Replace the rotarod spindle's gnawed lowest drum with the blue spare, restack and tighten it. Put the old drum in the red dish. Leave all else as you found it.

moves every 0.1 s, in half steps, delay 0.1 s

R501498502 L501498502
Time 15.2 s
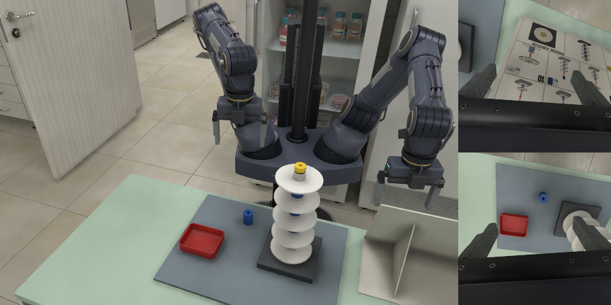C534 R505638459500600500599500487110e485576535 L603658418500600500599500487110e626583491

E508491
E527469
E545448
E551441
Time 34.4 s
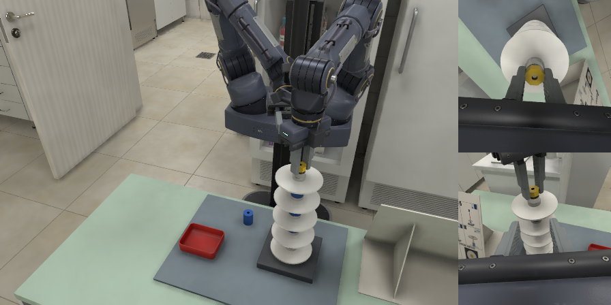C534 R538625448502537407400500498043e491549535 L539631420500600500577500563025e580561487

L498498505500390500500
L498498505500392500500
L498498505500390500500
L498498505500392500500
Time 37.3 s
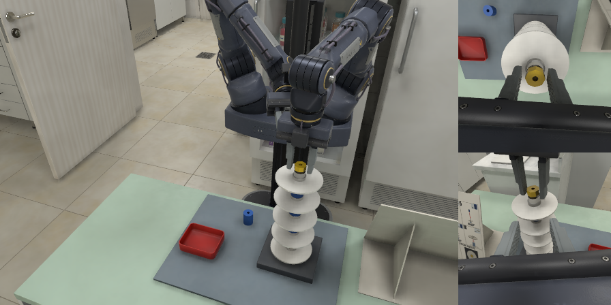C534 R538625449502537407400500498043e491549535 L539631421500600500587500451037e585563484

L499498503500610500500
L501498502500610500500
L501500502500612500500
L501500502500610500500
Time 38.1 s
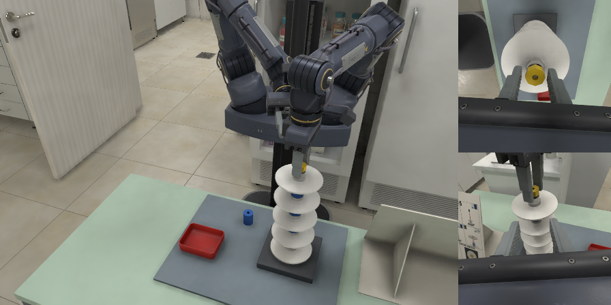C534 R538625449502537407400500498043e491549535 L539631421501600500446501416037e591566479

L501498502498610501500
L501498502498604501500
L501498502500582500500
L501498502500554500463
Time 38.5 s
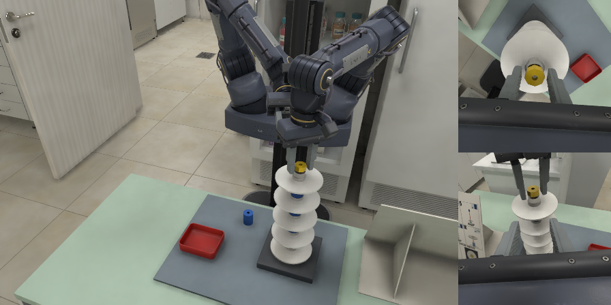C534 R538625449502537407400500498043e491549535 L539632421501600500402500479037e593568477

L499498503500528500500
L499498503500510500500
hold
hold
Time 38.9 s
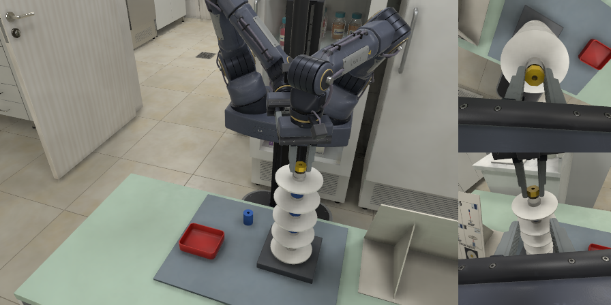C534 R538625448502537407400500498043e491549535 L539631421500600500400500498025e594569477

hold
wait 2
L499498503500454500500
L499498503500410500500
L501498502500392500500e491496505
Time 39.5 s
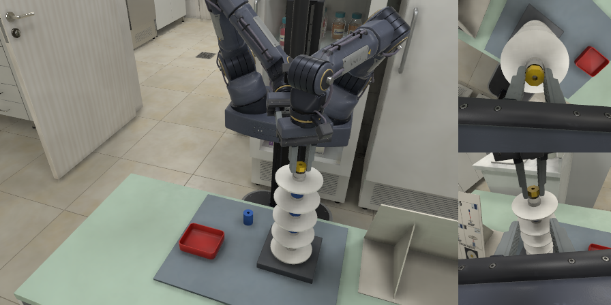C534 R538625448502537407400500498043e491549535 L539631421500600500403500475025e594569477

L501498504500390500500
L501498504500392500500
L501498504500390500500
L501498504500390500500
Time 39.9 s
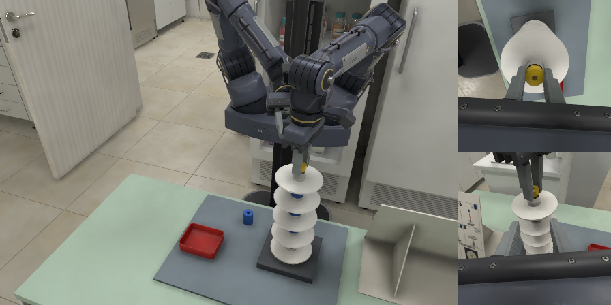C534 R538625448502537407400500498043e491549535 L539631421500600500452500413025e591567479

L501498504500390500500
L501498504500390500500
L501498504500392500500
L501498504500392500500
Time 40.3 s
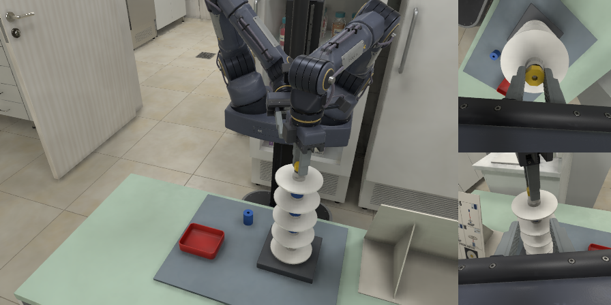C534 R538625448502537407400500498043e491549535 L539631421500600500531500405025e589565481

L500498504502390499500
L500498504502390499500
L500498506500390500500
L500498506500390500500
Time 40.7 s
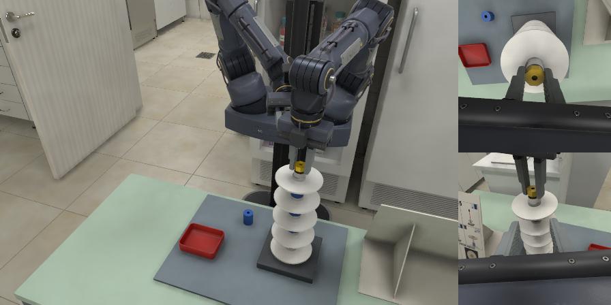C534 R538625448502537407400500498043e491549535 L539631421500600500590500457025e585563483

L500498506502388499500
L500498506502390499500
L500498504500390500500
L500498504500390500500
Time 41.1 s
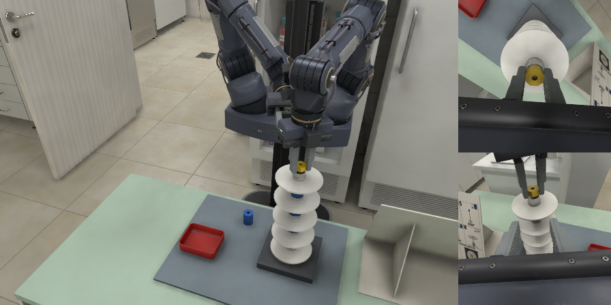C534 R538625448502537407400500498043e491549535 L539631421500600500593500537025e582562486

L500498504500390500500
L500498504500392500500
L500498504500392500500
L500498504500390500500
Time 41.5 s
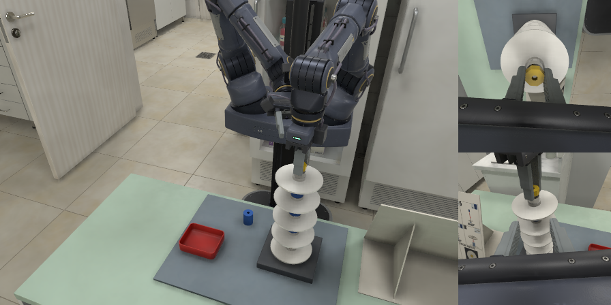C534 R538625448502537407400500498043e491549535 L539631421500600500536500593025e578561489

L500498504500390500500
L500498504500392500500
L500498504500396500500
L499498503500418500500
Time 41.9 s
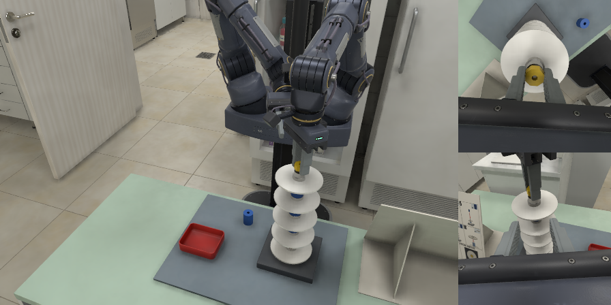C534 R538625448502537407400500498043e491549535 L539631421500600500457500590025e573561491

L499498503500446500512
L499498503500472500500
hold
L499498503500498500500
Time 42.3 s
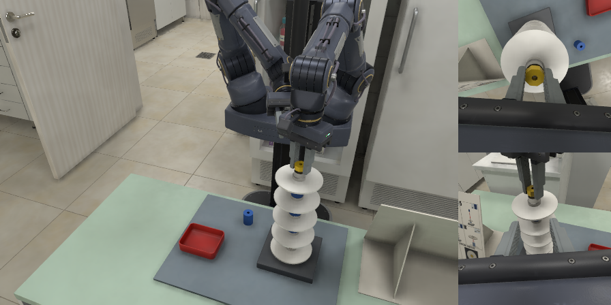C534 R538625449502537407400500498043e491549535 L539631421500600500428500569030e570561492

hold
hold
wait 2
L501500504500546500500
L501500504500592500500
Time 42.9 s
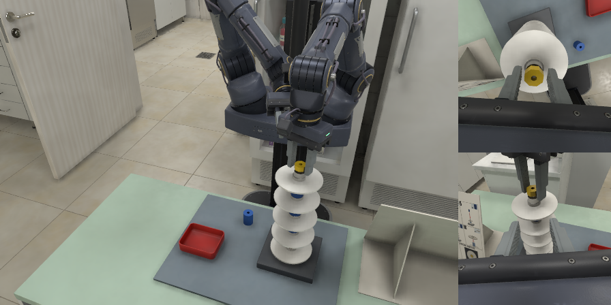C534 R538625449502537407400500498043e491549535 L539631421500600500428500569037e570561492

L501498502500610500500
L501498502500608500500
L501498502501608502500
L501498502501608502500
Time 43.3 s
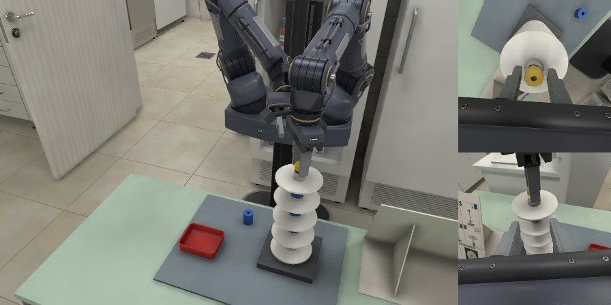C534 R538625448502537407400500498043e491549535 L539631421500600500493500600037e574561490

L501498502500608500500
L499498503500610500500
L499498503500610500500
L501498502500608500500
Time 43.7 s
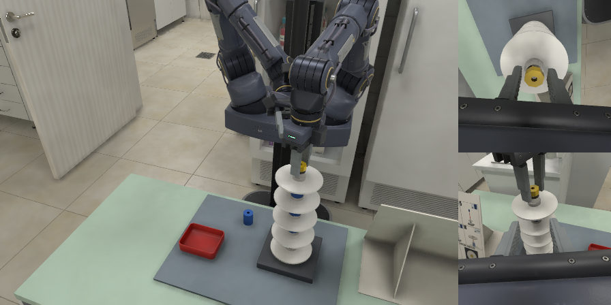C534 R538625449502537407400500498043e491549535 L539631421500600500568500573037e579561488

L501500504500608500500
L501500504500612500500
L501500502500610500500e521510483
L501498502500610500500
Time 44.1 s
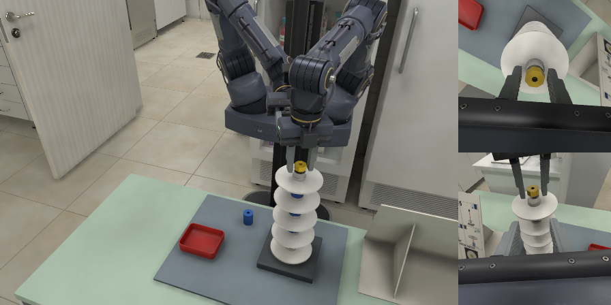C534 R538625449502537407400500498043e491549535 L539631421500600500600500500037e583562485

L501498502500608500500
L499498503500610500500
L501500502500608500500
L501500502500610500500
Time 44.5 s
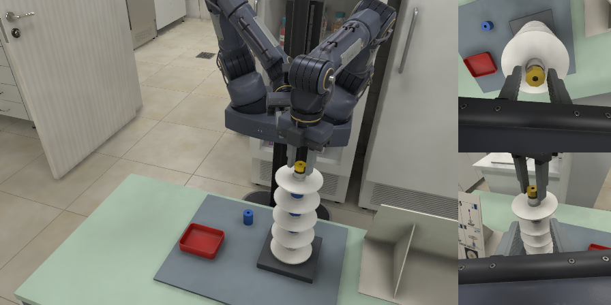C534 R538625448502537407400500498043e491549535 L539631421500600500569500427037e587564482

L501500504500610500500
L500498504500608500500
L501498502500612500500
L501498502500610500500
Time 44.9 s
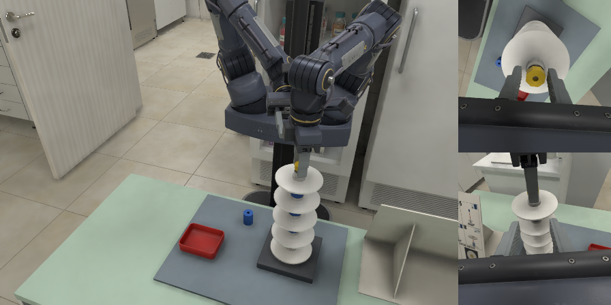C534 R538625448502537407400500498043e491549535 L539631421500600500494500400037e590565480

L501500502500610500500
L499498503500608500500
L501498502500608500500
L501498502498604501500
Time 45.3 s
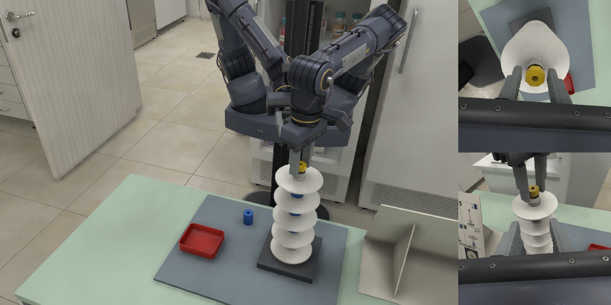C534 R538625448502537407400500498043e491549535 L539631421501600500422501437037e592567478

L501500502500584500500
L499498503500554500463
L499498503500530500500
hold
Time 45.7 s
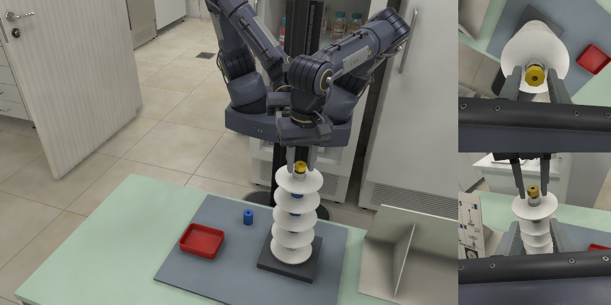C534 R538625448502537407400500498043e491549535 L539631421501600500400501493037e594569476

L501498502500502500500
hold
hold
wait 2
L501498502500454500500
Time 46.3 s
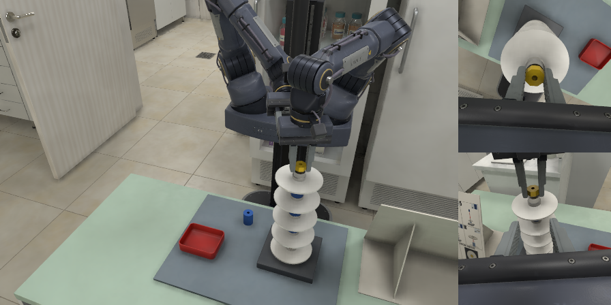C534 R538625449502537407400500498043e491549535 L539631421501600500400501498025e594569476

L501498502500408500500
L501498502500392500500
L501498502498390501500
L501498502500392500500
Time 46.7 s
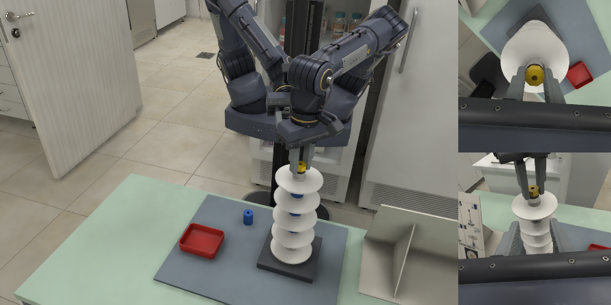C534 R538625448502537407400500498043e491549535 L539631421500600500415501447025e592568478

L501498502500390500500
L501498504500388500500
L501498504500392500500e491498505
L501498504499390498500
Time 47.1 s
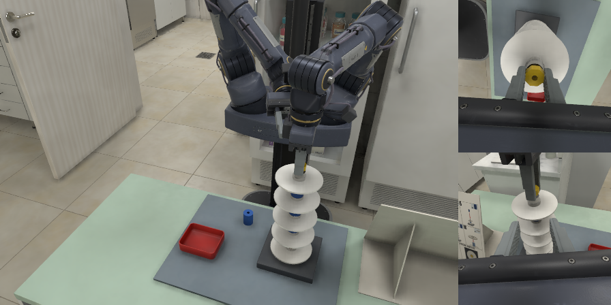C534 R538625448502537407400500498043e491549535 L539631421500600500480500402025e590565480

L501498504500392500500
L501498504500390500500
L502498506499390498500
L502498506500390500500
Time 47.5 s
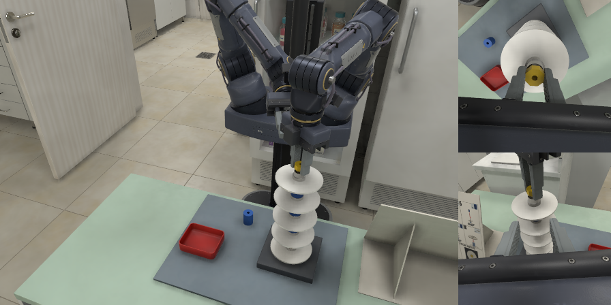C534 R538625448502537407400500498043e491549535 L539631421500600500558500419025e587564482

L500498506502392499500
L500498506502392499500
L500498506500392500500
L500498506502392499500
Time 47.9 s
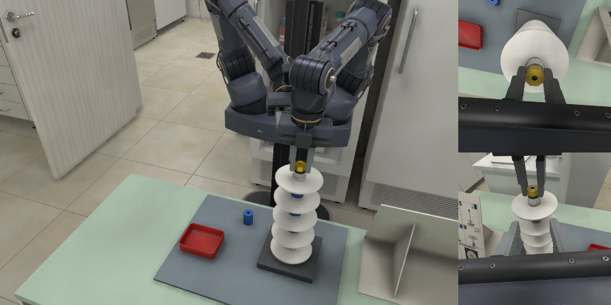C534 R538625448502537407400500498043e491549535 L539631420499600500599501487025e584563485

L500498506502388499500
L500498506500390500500
L498498507500392500500
L498498505502392499500
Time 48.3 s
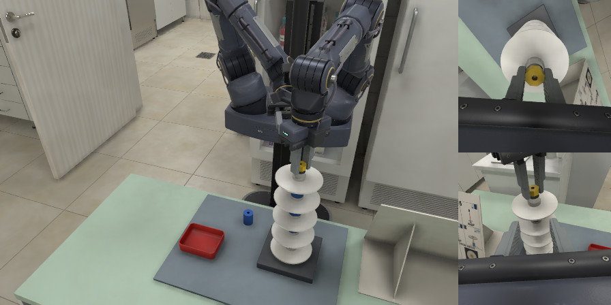C534 R538625448502537407400500498043e491549535 L539631420500600499577501564025e580561487

L498498505500390500500
L498498505500392500500
L498498505500388500500
L498498505500390500500
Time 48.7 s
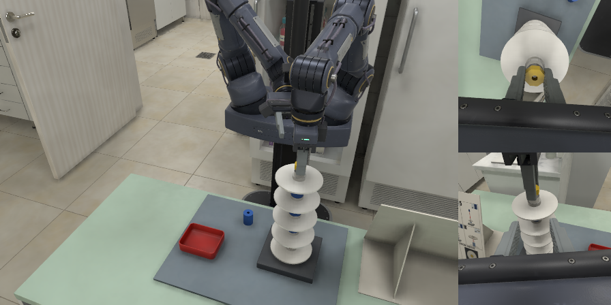C534 R538625448502537407400500498043e491549535 L539631421500600500506500600025e576561490

L497498503500398500500
L499498503500420500500
L499498503500444500512
L499498503500470500500
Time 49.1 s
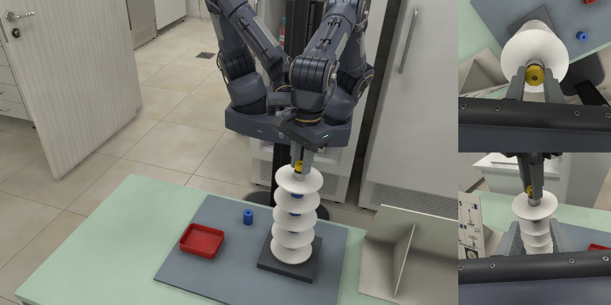C534 R538625449502537407400500498043e491549535 L539631421500600500438500578025e572561492

hold
L499498503500498500500
hold
hold
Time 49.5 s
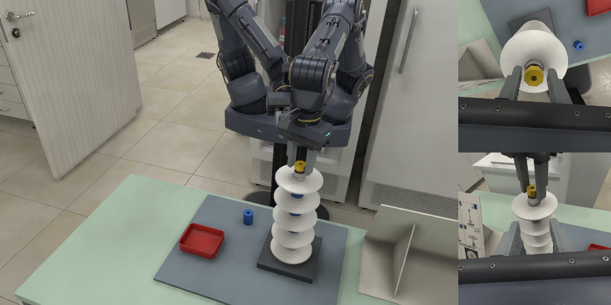C534 R538625448502537407400500498043e491549535 L539631421500600500428500569037e571561492

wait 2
L501500502500546500500
L501500502500592500500
L501498502500608500500
L501498502500610500500
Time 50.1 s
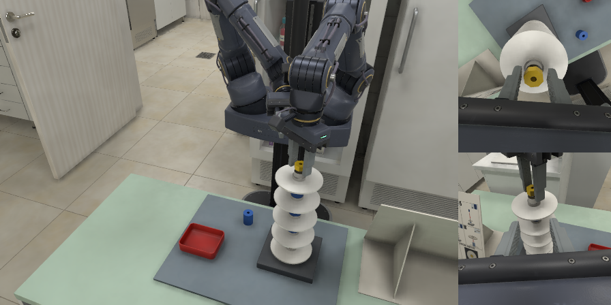C534 R538625449502537407400500498043e491549535 L539631421500600500454500589037e572561491

L501498502500610500500
L501500504501610502500
L501500504501610502500
L501498502500610500500
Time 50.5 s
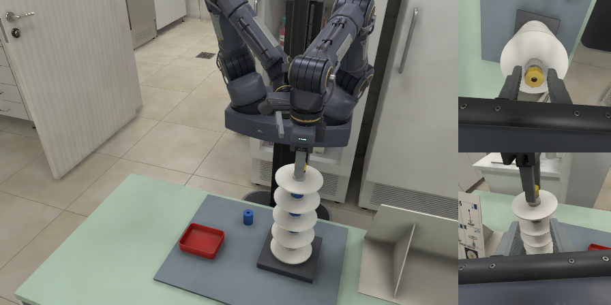C534 R538625449502537407400500498043e491549535 L539631421500600500534500594037e577561489

L501498502500612500500
L501498502500608500500
L501498502500610500500
L499498503500608500500
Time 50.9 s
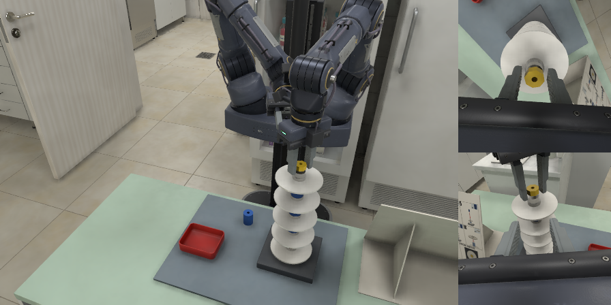C534 R538625448502537407400500498043e491549535 L539631421500600500592500539037e581562486

L501500504500608500500
L501500504500608500500
L501498502500610500500
L501498502500608500500
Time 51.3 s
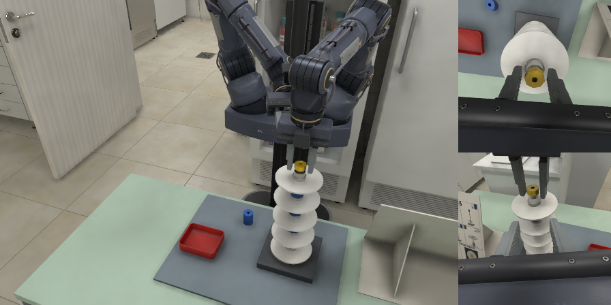C534 R538625448502537407400500498043e491549535 L539631421500600500591500460037e585563484

L501500502500610500500
L501500502500610500500
L499498503500608500500
L499498503500608500500
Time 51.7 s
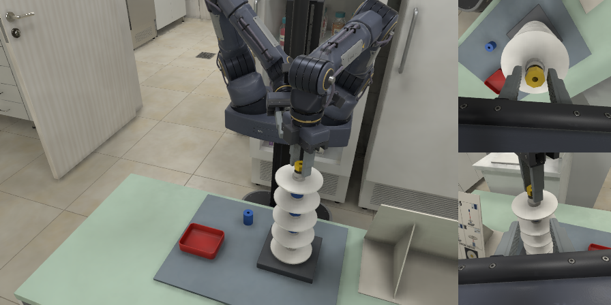C534 R538625448502537407400500498043e491549535 L539631421500600500533500406037e588565482

L501500502500608500500
L501500502500610500500
L501498504500610500500
L501498502500608500500e518514485
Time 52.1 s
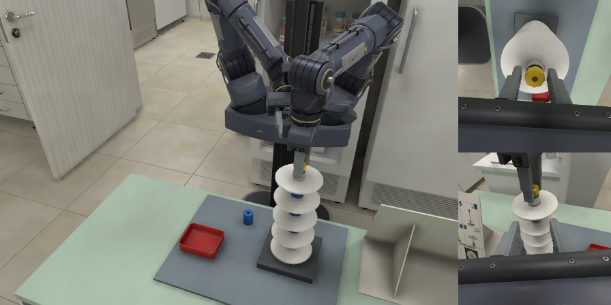C534 R538625448502537407400500498043e491549535 L539631421501600500453501411037e590567479

L499498503500610500500
L501500502500606500500
L501500502500582500500
L499498503500556500463
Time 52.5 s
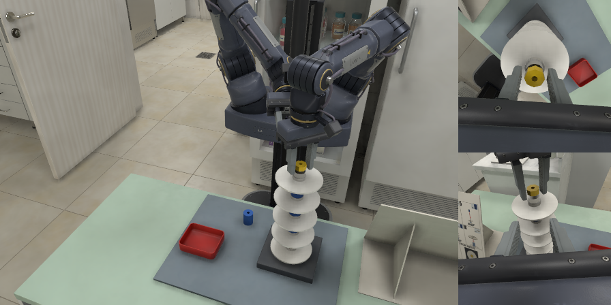C534 R538625448502537407400500498043e491549535 L539631421501600500404501471037e594569477

L499498503501530502500
hold
hold
hold
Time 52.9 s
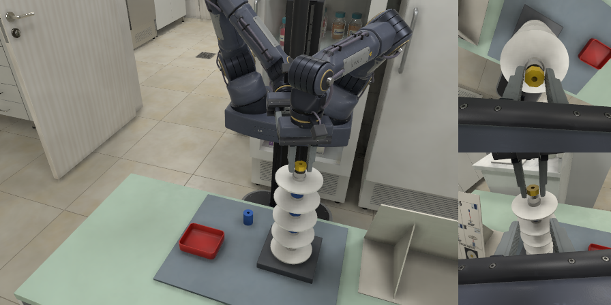C534 R538625448502537407400500498043e491549535 L539632421500600500400500498026e595570476

hold
hold
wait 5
L500496504498454501500
L500496504497408499500
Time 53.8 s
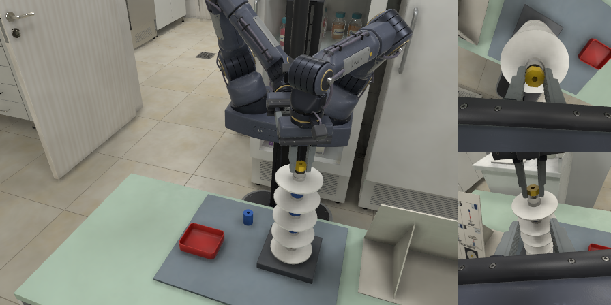C534 R538625448502537407400500498043e491549535 L539632421500600500400500494025e595570476

L500496504499390498500
L500496504500388500500
L500496504500388500500
L500496504499388498500
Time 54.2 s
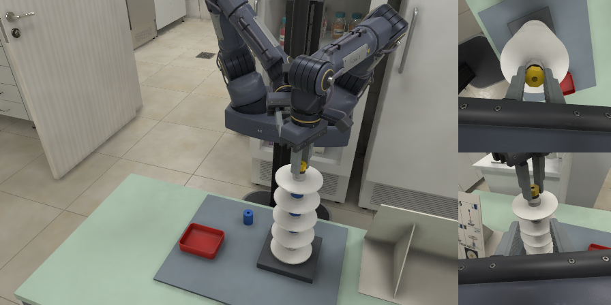C534 R538625448502537407400500498043e491549535 L539632421500600500436500423025e592567478

L500496504500388500500
L500496504500388500500
L500496504500390500500
L500496504500386500500
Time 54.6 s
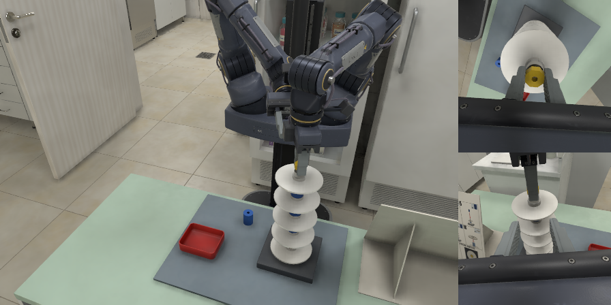C534 R538625448502537407400500498043e491549535 L539631421500600500512500401025e589565481

L500496504502388499500
L500496504502388499500
L500496506500388500500
L500496506500388500500
